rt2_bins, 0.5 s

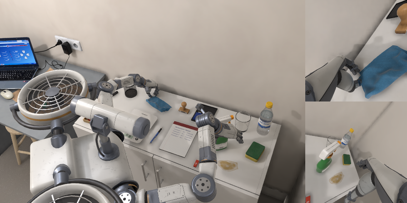R 531 8 232, 0 0 -100, 100 0 0, 96, tips 15 -12 123, 21 106 124, 4 106 125, -13 107 122, -28 104 102. L 367 641 15, 1 3 -100, -94 -35 -2, 18, tips 15 -31 124, 24 -64 125, 6 -63 124, -10 -40 66, -21 -39 59. Camera 95 -703 1303, 14 70 -70, 95 -29 -10

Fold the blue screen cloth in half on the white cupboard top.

0 128 128 128 128 128 128 0 128 128 128 128 128 128 128 128 128 128 128 128 128 128 128 132 128 128 128 128 128 255 130 110 120 126 139 125 128 137 124 128 128 125 129 127 125
